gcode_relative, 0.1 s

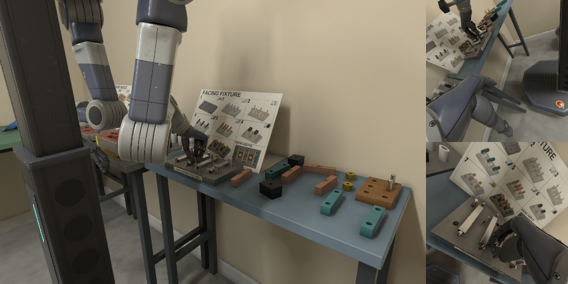R 314 20 875, 0 -3 -100, 100 1 0, 3, tips 15 37 124, 24 55 126, 6 55 125, -10 43 55, -22 42 50. L 52 322 837, 0 0 -100, -70 71 0, 96, tips 15 12 123, 21 -106 124, 4 -106 125, -13 -107 122, -28 -104 102. Base. Camera -251 -640 1203, 68 67 -30, 69 -72 -4

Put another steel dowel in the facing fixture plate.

T1 G91 G1 X0.4 Y-0.2 Z-1.6 A0.0 B0.0 C0.0 S0.0
